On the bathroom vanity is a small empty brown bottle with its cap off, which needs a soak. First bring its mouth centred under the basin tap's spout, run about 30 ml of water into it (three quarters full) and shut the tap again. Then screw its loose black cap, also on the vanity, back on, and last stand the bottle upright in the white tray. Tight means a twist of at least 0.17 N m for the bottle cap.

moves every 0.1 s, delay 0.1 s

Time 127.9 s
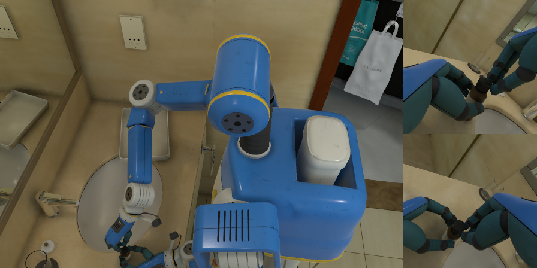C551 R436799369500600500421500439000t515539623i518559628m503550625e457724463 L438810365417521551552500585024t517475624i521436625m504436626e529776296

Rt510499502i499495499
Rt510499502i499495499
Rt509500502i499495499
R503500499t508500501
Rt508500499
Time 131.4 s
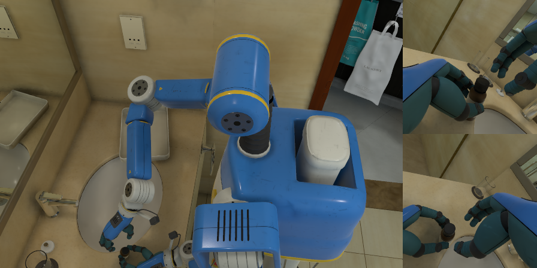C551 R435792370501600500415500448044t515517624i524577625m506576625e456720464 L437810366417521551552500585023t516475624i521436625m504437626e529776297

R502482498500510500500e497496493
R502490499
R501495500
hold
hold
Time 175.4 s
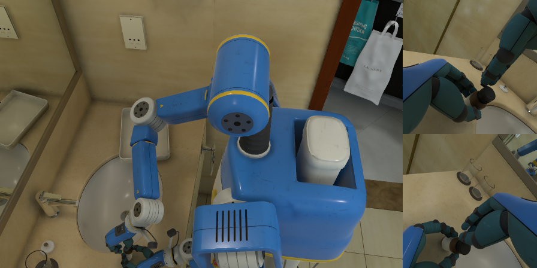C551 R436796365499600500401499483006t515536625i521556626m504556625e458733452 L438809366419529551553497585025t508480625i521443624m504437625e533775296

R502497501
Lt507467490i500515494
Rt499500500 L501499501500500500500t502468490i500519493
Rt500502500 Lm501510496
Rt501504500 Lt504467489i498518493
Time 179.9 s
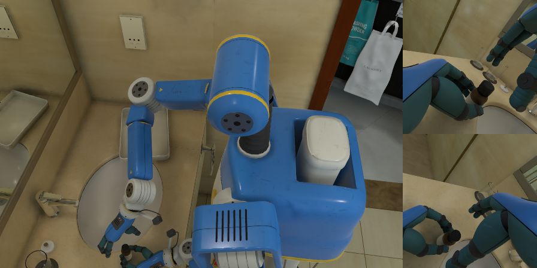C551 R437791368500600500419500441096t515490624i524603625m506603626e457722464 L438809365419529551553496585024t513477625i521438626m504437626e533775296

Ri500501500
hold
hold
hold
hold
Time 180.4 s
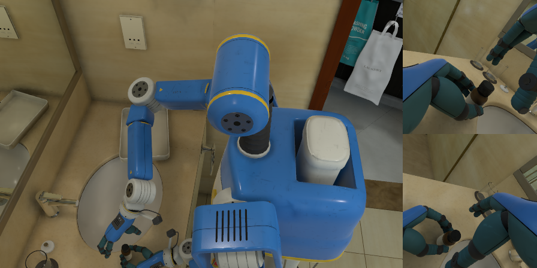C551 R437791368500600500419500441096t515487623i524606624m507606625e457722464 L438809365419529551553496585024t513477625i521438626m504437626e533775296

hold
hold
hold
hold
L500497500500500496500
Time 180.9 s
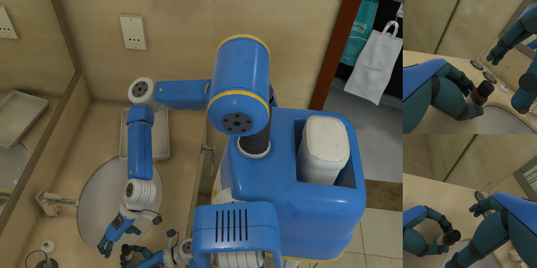C551 R437791368500600500419500441096t515487623i524606624m507606625e457722464 L438809365419529551553496585024t513477625i521438626m504437626e533775296

L499497499501500492500
L499499499501500493500
hold
L500500500
hold
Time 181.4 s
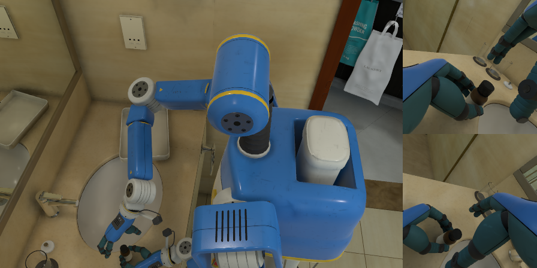C551 R437791368500600500419500441096t515487623i524606624m507606625e457722464 L438810365422535552552491585024t513477625i521438626m504437626e533775296

hold
hold
hold
hold
L502498501
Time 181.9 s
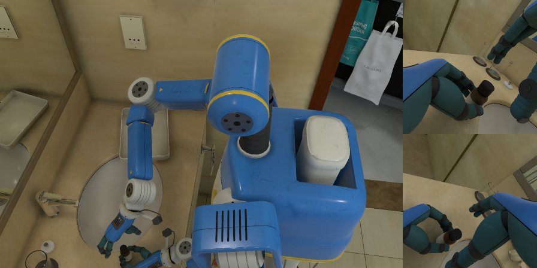C551 R437791368500600500419500441096t515487623i524606624m507606625e457722464 L438810365422535552552491585024t513477625i521438626m504437626e533775296

hold
L501498501
hold
hold
hold
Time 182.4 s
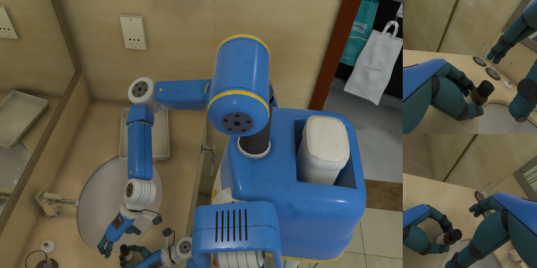C551 R437791368500600500419500441096t515487623i524606624m507606625e457722464 L438810365422535552552491585024t513477625i521438626m504437626e533775296

hold
hold
hold
hold
R501500501t500507502i500497501m500497500 L501499500t504474493i499514495m500509497
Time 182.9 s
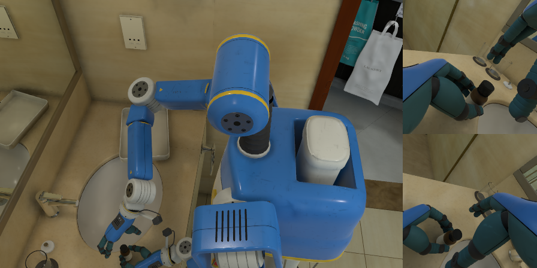C551 R437791368500600500419500441096t515487623i524606624m507606625e457722464 L438810365422535552552491585024t513477625i521438626m504437626e533775296

R501502501t500517502i500488501m500488500 L501500499t501489498i500506498m500504499
R500504501 Lt500501500i500499500m500499500
R501503501t500512500i500488500m500488500 L501499500500500501500t500503500i500497500m500497500
R501503501t500509500i500489500m500488500 L501499502500500504500t500504500i500496500m500495500
R501503501t500510500i500488500m500488500 L502499504500500507500t501510499i500484499m500486499
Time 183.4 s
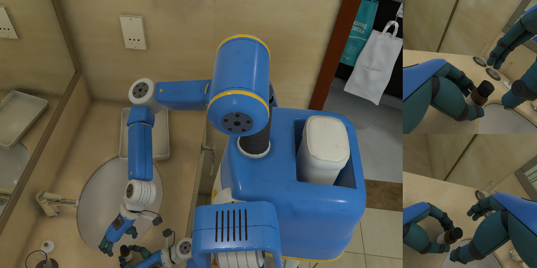C551 R437793368500600500419500441072t515505625i524592625m507592625e457723464 L438810365421534552552492585030t513480625i521436626m504434626e533775296

R500503501t500512500i500489500m500488500 L502500504500500509500t502509499
R500503501t500510500i500489500m500488500 L502500503500500509500t502503499i500490499m500492499
R500503501t500498500i500499500m500499500 L502500503500500508500
R500503501t501506499i500495500m500496499 L502500503500500506500t501497500
Rt500503500i500496500m500496500 Lt500498500
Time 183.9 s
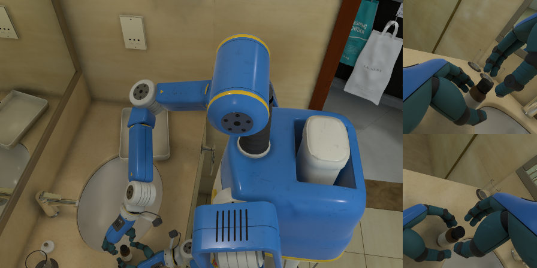C551 R436795368500600500419500441048t515515625i524578626m507578626e457724464 L438810367417522552553500585049t515486624i521422625m504422625e532776298

L501499501500500501500
Rt500505499i500497499m500497499 Lt500499500
Rt501517496i499491498m499492498
Rt500501500i500499500m499500500
Ri500502501m500502501
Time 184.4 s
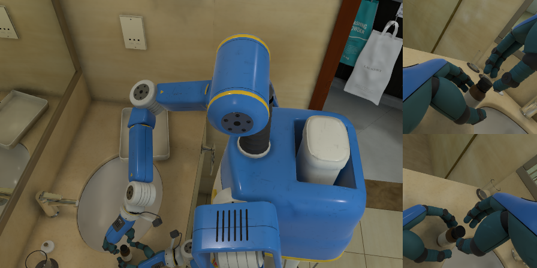C551 R436796368500600500419500441027t516528623i523569624m506570624e458725464 L438810367417521552553500585047t515484624i521422625m504422625e532776298

hold
hold
R501502499t500498500 L500499498t500495500i500504500m500505500
R501505498 L500499497t500488500i500512500m500512500
R501506499 Lt500488500m500512500
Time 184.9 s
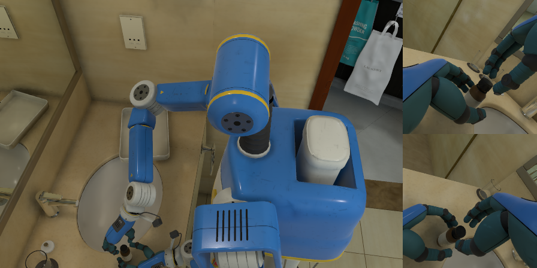C551 R436796368500600500419500441037t515521624i523573626m506573625e458725464 L438810366417521552553500585043t515482624i521424625m504424625e532776298

R501505500 Lt500489500i500512500m500513500
Lt500501499m500501499
R501500500 Lt501490497i499504498m501503498
R501499500 Lt502478493i499509496m501505497
Lt503468489i499518493m501512496
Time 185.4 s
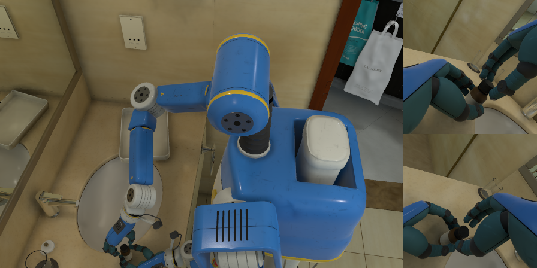C551 R436799368500600500419500441038t515520624i523573626m506573625e458727463 L438810366417521552553500585027t515476624i521434625m504433625e532776298

Lt503470490
hold
hold
Li499517495
hold
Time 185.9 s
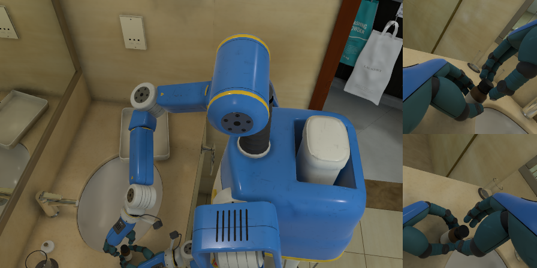C551 R436799368500600500419500441038t515520624i523573626m506573625e458727463 L438810366417521552553500585024t515474624i522435625m505435625e532776298

hold
L501496500
L501495500
L501496500
hold
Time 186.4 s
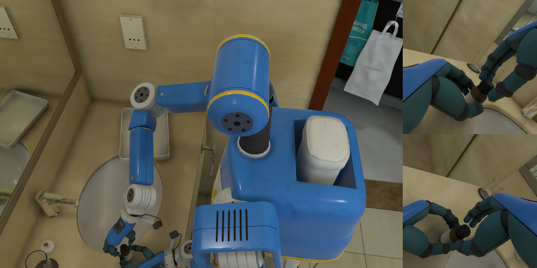C551 R436799368500600500419500441038t515520624i523573626m506573625e458727463 L438809366417521552553500585024t515474624i522435625m505435625e532776298

hold
hold
hold
hold
hold
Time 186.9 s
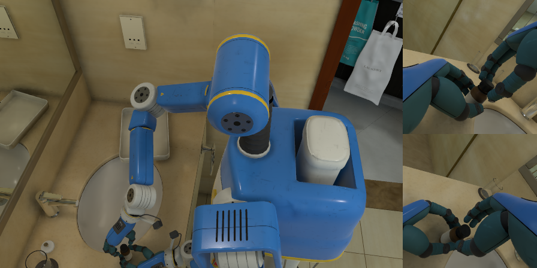C551 R436799368500600500419500441038t515520624i523573626m506573625e458727463 L438809366417521552553500585024t515474624i522435625m505435625e532776298

hold
hold
Rt500510500i500489500m500491500
R502499501t500512500i500487500m500488500
Rt500512500i500487500m500488500
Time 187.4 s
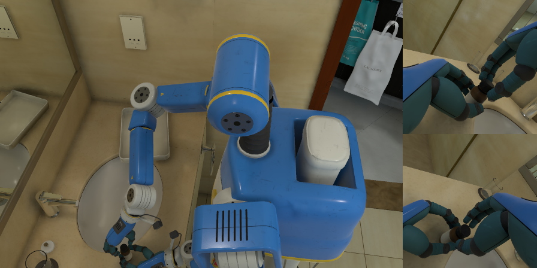C551 R436799368500600500419500441029t515525625i524568626m506569625e458727463 L438809366417521552553500585024t515474624i522435625m505435625e532776298

Rt500504500m500495500
Rt501502499i500495498m500499499
Rt502513495i499491496m500495497
Rt503524491i498486495m499490495
Rt503529489i497484494m499489495
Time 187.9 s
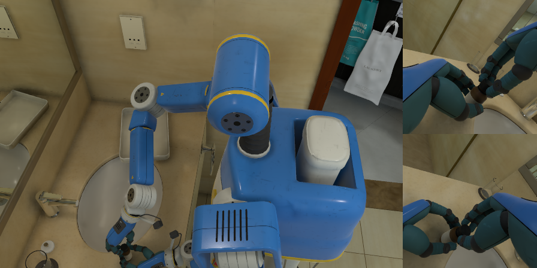C551 R437799368500600500419500441016t515531624i525562626m506560624e458727463 L438809366417521552553500585024t515474624i522436625m505435625e532776298

Ri496483494
Rt503522492i497485495m500492497
Rt503518493i497486495m500493497
hold
Rt503518494
